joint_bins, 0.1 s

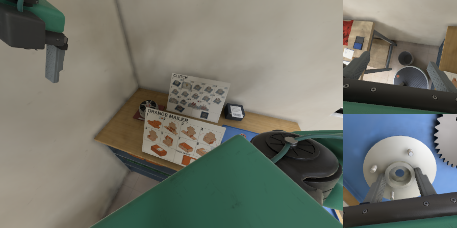R joints 64 125 -124 130 -120 40 78, 98 -551 66, -1 0 -100, -90 -44 0, 55. L joints 151 15 -106 106 133 -115 -67, 379 98 619, 10 59 -80, 64 -65 -40, 110. Torso joints 806. Base. Head -30 49. Camera 120 -43 714, 57 -33 -75, -50 -87 0

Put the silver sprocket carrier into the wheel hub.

124 137 146 135 144 137 118 105 128 128 128 128 128 128 128 255 128 128 128 128 128 128
